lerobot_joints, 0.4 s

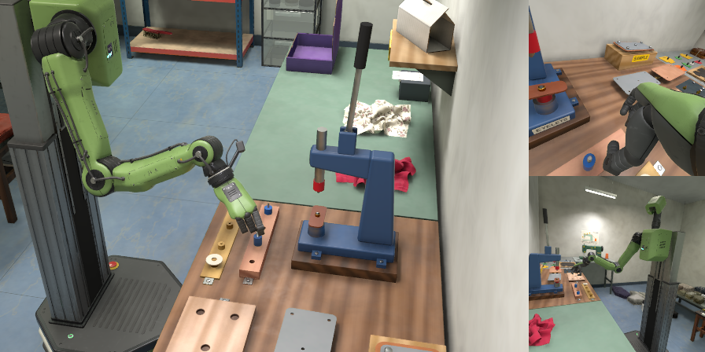R joints 18 21 98 -81 60, 590 -325 116, 27 19 -94, 59 -81 1, 31, tips 16 15 107, 16 79 108, 6 43 74, -10 40 66. Torso joints 744. Base. Camera 839 -1522 1053, -16 83 -54, 98 19 0
{"j1.pos": 18.4, "j2.pos": 20.7, "j3.pos": 98.4, "j4.pos": -80.8, "j5.pos": 60.2, "grip.pos": 32, "thumb_x.pos": 15.7, "thumb_y.pos": 15.3, "thumb_z.pos": 107.1, "index_x.pos": 16.1, "index_y.pos": 78.7, "index_z.pos": 107.8, "middle_x.pos": 6.2, "middle_y.pos": 43.2, "middle_z.pos": 74.2, "ring_x.pos": -9.8, "ring_y.pos": 40.0, "ring_z.pos": 65.9, "t1.pos": 743.8, "forward.pos": 0.0, "left.pos": 0.0, "turn_left.pos": 0.0}

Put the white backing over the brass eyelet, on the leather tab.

{"j1.pos": 2.4, "j2.pos": 28.2, "j3.pos": 110.4, "j4.pos": -81.2, "j5.pos": 77.4, "grip.pos": 32, "thumb_x.pos": 15.4, "thumb_y.pos": 15.3, "thumb_z.pos": 107.7, "index_x.pos": 16.1, "index_y.pos": 78.8, "index_z.pos": 107.8, "middle_x.pos": 6.3, "middle_y.pos": 43.2, "middle_z.pos": 74.3, "ring_x.pos": -9.8, "ring_y.pos": 40.0, "ring_z.pos": 66.0, "t1.pos": 743.8, "forward.pos": 0.0, "left.pos": 0.0, "turn_left.pos": 0.0}
